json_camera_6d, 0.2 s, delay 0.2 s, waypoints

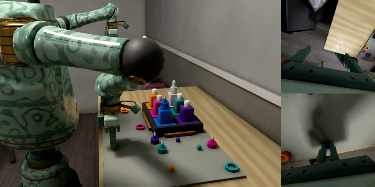R -95 174 798, 2 95 32, 15 32 -94, 13. L -155 -247 1319, 3 94 33, 24 31 -92, 110. Base. Camera 449, -2 -94 -33
{"right": {"position": [-0.095, 0.174, 0.798], "rotation": [0.988, -0.067, 0.139, 0.154, 0.317, -0.936], "gripper": 0.013}, "left": {"position": [-0.155, -0.247, 1.319], "rotation": [0.969, -0.104, 0.222, 0.244, 0.311, -0.919], "gripper": 0.110}, "base": [0.000, 0.000, 0.000]}

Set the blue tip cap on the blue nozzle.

{"right": {"position": [-0.075, 0.135, 0.798], "rotation": [0.957, -0.112, 0.267, 0.289, 0.306, -0.907], "gripper": 0.000}, "left": {"position": [-0.155, -0.247, 1.319], "rotation": [0.969, -0.096, 0.226, 0.245, 0.313, -0.917], "gripper": 0.110}, "base": [-0.001, 0.000, 0.000]}
